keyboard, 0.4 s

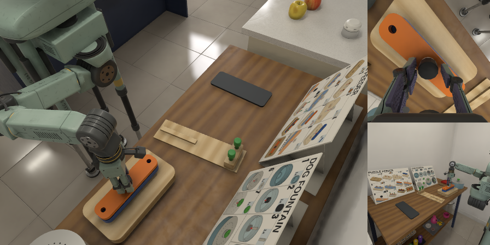R -226 729 358, 0 100 0, -15 0 99, 47. Base. Camera 1689, -6 80 60, 100 8 0

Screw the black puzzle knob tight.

> q46
